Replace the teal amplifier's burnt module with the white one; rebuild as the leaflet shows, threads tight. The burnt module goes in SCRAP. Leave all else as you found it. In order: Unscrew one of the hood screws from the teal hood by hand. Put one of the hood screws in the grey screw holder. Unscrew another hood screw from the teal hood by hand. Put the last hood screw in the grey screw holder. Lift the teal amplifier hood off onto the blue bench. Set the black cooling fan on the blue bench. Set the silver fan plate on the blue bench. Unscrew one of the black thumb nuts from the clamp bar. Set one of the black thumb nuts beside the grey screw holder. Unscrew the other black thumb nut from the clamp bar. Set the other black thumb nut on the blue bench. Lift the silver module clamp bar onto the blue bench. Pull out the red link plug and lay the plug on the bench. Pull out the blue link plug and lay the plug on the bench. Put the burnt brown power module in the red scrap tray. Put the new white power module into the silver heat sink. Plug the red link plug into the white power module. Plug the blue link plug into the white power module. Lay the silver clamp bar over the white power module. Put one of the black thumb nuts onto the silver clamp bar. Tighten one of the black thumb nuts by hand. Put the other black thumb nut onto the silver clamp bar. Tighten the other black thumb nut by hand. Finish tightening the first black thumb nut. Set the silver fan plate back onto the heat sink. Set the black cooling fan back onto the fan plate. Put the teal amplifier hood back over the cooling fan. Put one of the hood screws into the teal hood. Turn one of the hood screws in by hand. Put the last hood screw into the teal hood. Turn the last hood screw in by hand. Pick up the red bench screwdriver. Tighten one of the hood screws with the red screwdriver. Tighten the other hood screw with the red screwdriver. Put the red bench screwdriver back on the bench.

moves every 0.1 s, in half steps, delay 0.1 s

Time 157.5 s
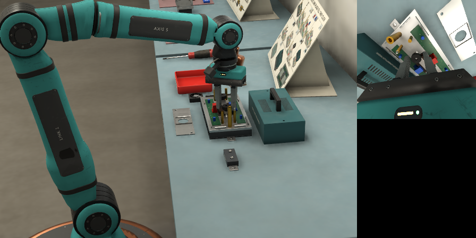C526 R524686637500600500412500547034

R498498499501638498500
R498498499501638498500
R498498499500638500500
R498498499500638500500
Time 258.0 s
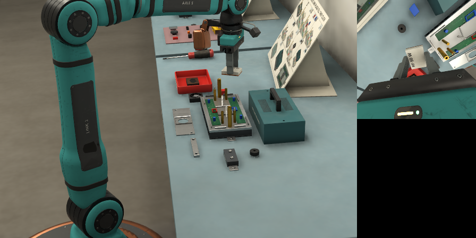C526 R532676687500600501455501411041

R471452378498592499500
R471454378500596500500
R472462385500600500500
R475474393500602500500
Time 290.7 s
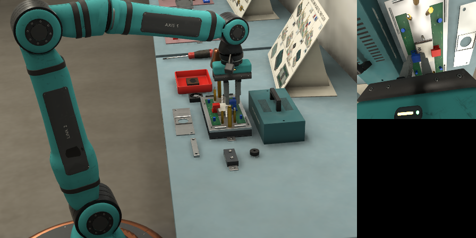C526 R529687648500600500400500493021

R498510499
R498512499
R498510499
R498512499
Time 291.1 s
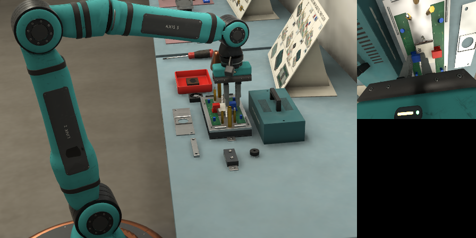C526 R529689648500600500400500493021

R498516499
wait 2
R498510499
R498506499
R498502499
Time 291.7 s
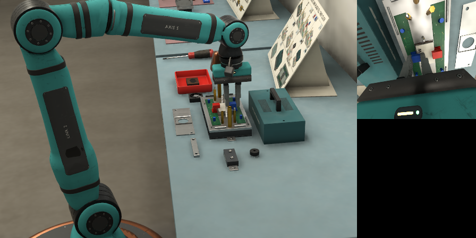C526 R529689648501600500400501493021

R498496499
R498494499
R498492499
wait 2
R498498499
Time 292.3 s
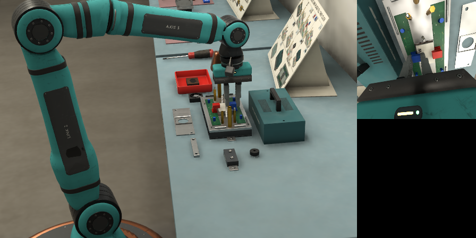C526 R529689648500600500400500493021

R498498499500500500500
hold
hold
R498498499500500500513
hold
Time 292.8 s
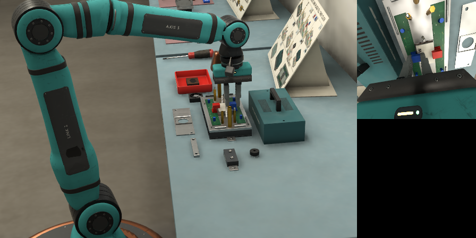C526 R529689648500600500400500493021

hold
R498498499
R498488499
R498466499
R491446490
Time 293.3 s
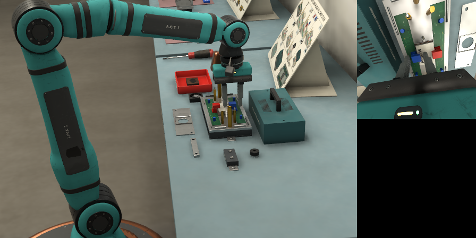C526 R529689648500600499400500493034

R477444472
R457454448503502499496
R439472425
R427482409
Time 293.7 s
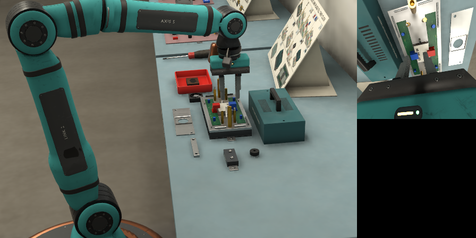C526 R526680644500600500400500493030

R422492400
R418496398497500501500
R419500396
R420504399
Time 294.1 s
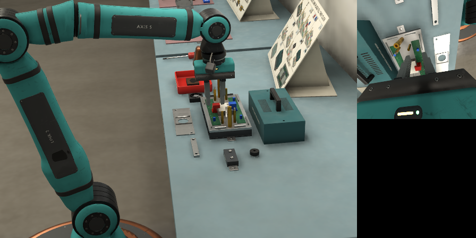C526 R513678628500600501400500494030

R427512409
R439526425
R459548449
R478560471
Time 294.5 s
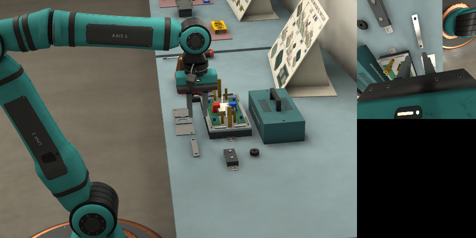C526 R501680613500600501400500494030

R492560488
R497546497
R500530500
R500516500
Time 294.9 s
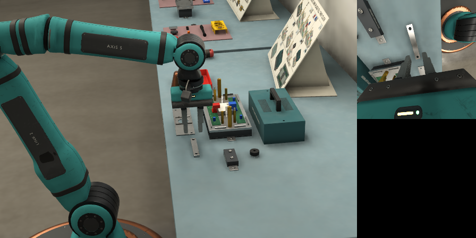C526 R498690609500600500400500494030

hold
hold
hold
R498514499
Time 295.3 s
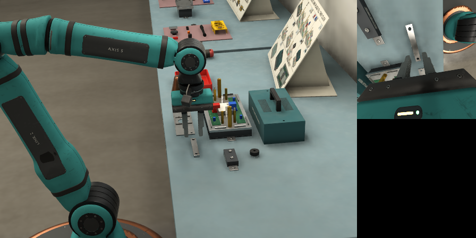C526 R498692609500600500400500494030

R498530499
R498538499
R499534497
R499522497
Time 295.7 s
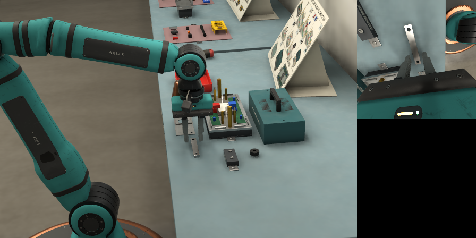C526 R498697609500600500400500494030

R498514499
hold
hold
hold
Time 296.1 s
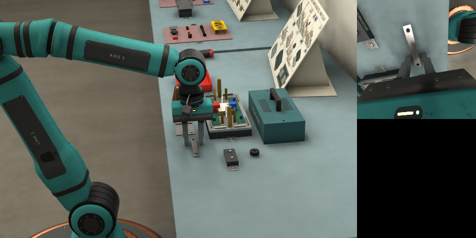C526 R498700609500600500400500494030

R500498500500500500470
hold
hold
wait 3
R499476497
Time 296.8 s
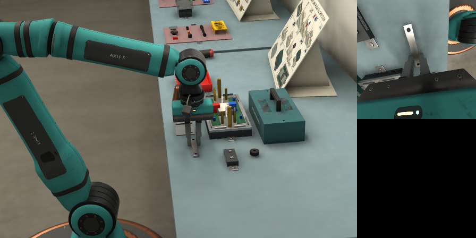C526 R498700609500600500400500494015

R500454500
R509436515
R517434536
R532438560
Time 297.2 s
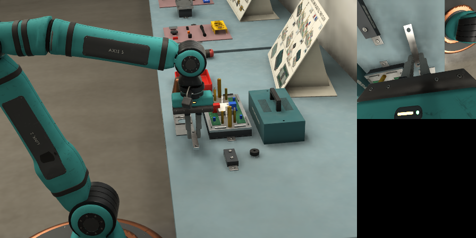C526 R499692610500600500400500494015

R543442580
R551448597
R558452606
R559454609503498499500
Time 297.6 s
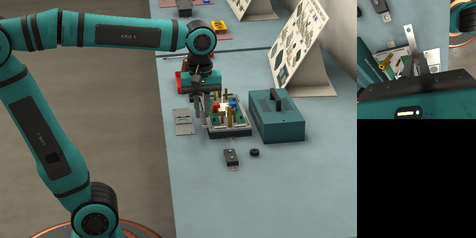C526 R506683624500600499400500494015

R559456609
R557462608
R555470603
R545494586
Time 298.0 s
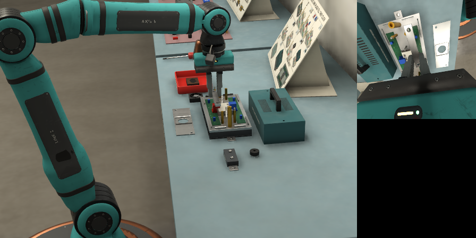C526 R517676643500600500400500493015

R533520563
R517538536
R506540516
R500530504
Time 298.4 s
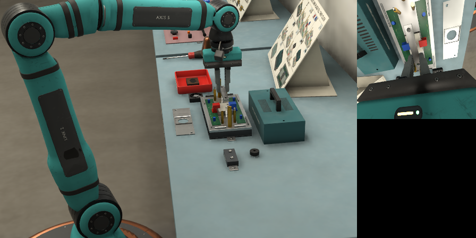C526 R522679653500600500400500493015

R498518499
hold
hold
R498498499
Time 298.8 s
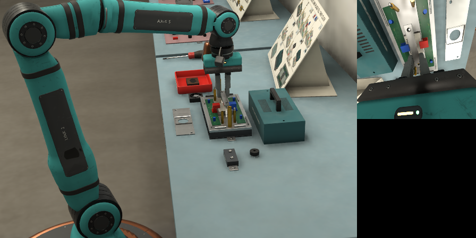C526 R522683653500600500400500493015

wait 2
R498500499
R500504500
R500508500
R500510500
R498510499
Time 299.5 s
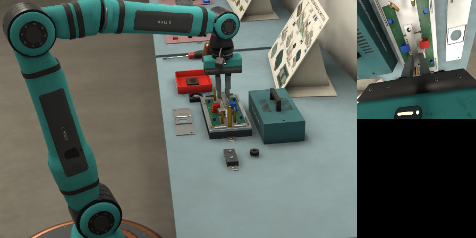C526 R523684654500600500400500493015

R498510499
R498510499
R498510499
R498510499
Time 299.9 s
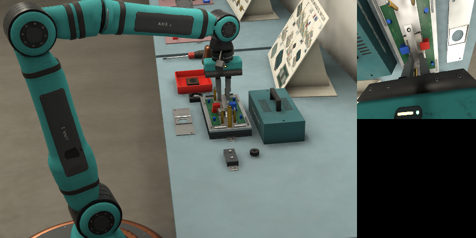C526 R523686654500600500400500493015

R498510499
R498510499
R498510499
hold
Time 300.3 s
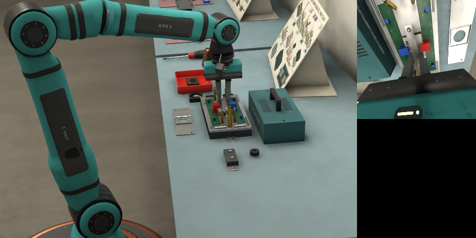C526 R523688654500600500400500493015

hold
R498498499
hold
hold
R498498499500500500515
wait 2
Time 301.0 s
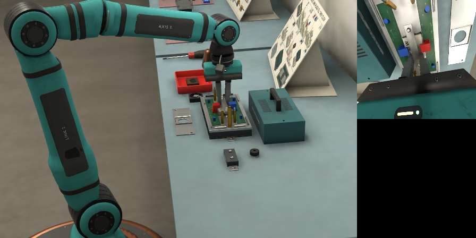C526 R523689654500600500400500493021

hold
R498486499
R498464499
R501442494
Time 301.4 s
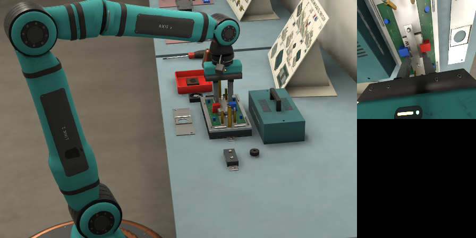C526 R523688654500600500400500493030

R503428484
R509434460500502500504
R516448435
R523468408
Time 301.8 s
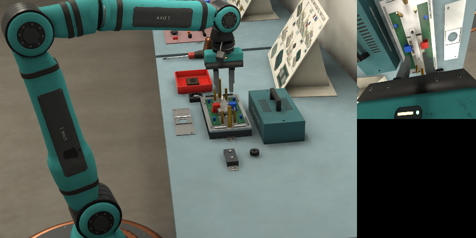C526 R524677650500600500400500493034

R527484389
R530494378498502499500
R532500372
R533502370498502499500
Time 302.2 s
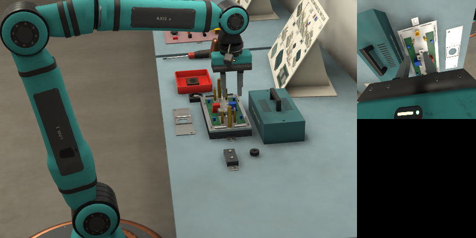C526 R528674631500600501400500494034

R533504370
R533506370498502499500
R533508370
R529516379497502501500
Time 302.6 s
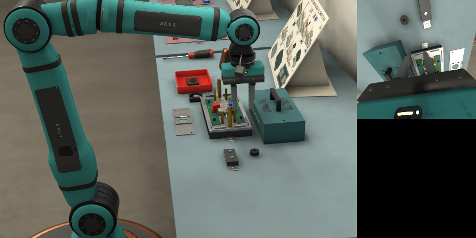C526 R534675609500600501400500495034

R524528395497502501500
R518544420
R511562450
R506568476
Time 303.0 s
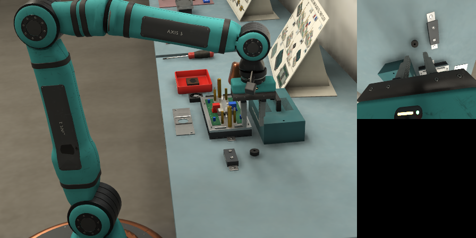C526 R538680592500600501400500496034

R501562492
R499544497
R498526499
R498512499
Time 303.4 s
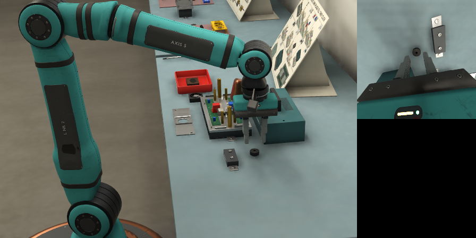C526 R539690590500600500400500496034

hold
hold
R497498501
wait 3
R497514501
R497528501
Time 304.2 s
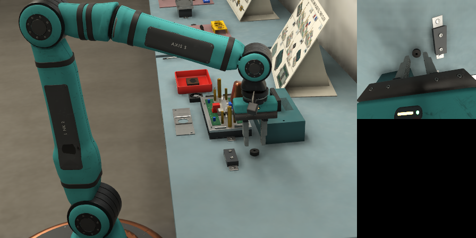C526 R539691590500600500400500496034

R497538501
R497534501
R497522501
R497512501
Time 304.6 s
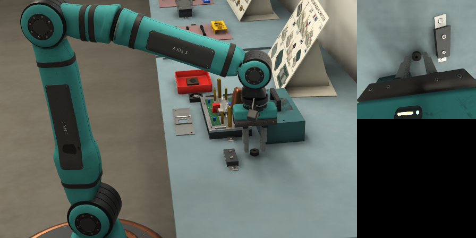C526 R539697590500600500400500496034

hold
hold
hold
R498498499500500500466
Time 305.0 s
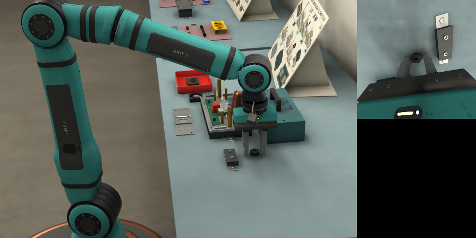C526 R539699590500600500400500496034

hold
hold
R499498502
hold
hold
